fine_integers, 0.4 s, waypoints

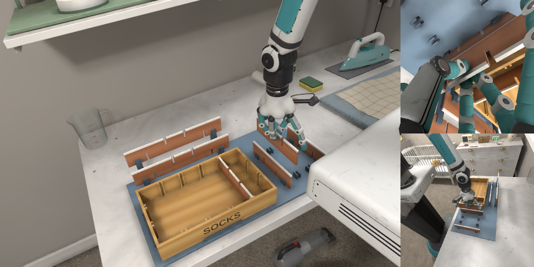R 444 3 160, 0 0 -100, 12 99 0, 1, tips 0 -9 146, 90 -30 144, 5 6 148, -6 6 147, -92 -30 144. Camera -40 501 712, 71 -36 -61, -53 -84 -13
44384,343,16017,-1849,-31352,9,63,0,-901,14626,8990,-2962,14447,473,564,14826,-614,598,14684,-9199,-2980,14414

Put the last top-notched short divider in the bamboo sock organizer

45401,9991,16283,-1835,-31166,-26,1487,0,1446,12944,8907,-2949,14477,-1077,-1575,12984,791,-1050,13151,-9081,-2927,14474
